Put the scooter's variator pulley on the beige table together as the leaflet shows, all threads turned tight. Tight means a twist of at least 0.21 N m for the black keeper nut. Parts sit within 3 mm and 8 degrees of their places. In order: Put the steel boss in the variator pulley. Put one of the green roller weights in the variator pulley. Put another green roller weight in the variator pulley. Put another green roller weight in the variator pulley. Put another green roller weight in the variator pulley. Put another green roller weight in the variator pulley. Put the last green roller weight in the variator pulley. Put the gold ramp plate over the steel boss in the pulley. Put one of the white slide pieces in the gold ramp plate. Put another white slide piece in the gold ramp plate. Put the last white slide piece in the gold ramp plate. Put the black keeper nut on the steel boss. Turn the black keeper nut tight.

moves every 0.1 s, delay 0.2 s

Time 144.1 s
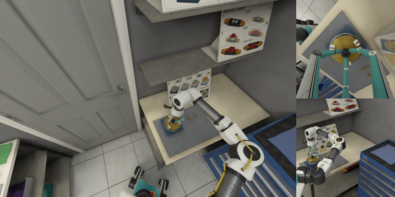C555 R549706341500600500588500548025t500482699i518510699m484511699e604636272

R499500499500574499500
R499499499500574500500
R499499498500573500500t500517495i475488490
R499499498500573500500
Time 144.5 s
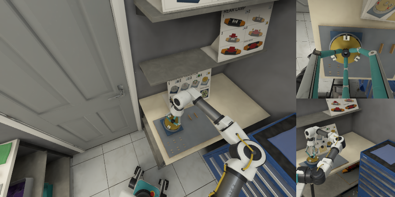C555 R549706341501600499595499470025t500481699i518509699m484510699e603633272

R499500498500573500500e500492497
R499500498500574500500
R499499498500574500500
R499499498499574500500
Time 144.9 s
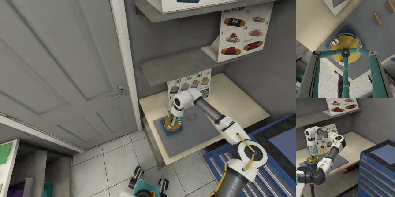C555 R548706341500600499546500411025t500481699i517509699m484509699e603631271

R499499498499573500500i476489491m522485490
R499500498499573500500e498490497
R499500498500574500500
R499499498500574500500
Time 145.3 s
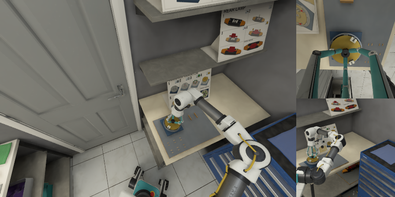C555 R549706341499600500468499405025t500480699i516509698m483508699e602628270

R499500498500574500500
R499499499499573500500t500518494i479488492m524487490
R499499499499573500500e494486498
R498499499500573500500
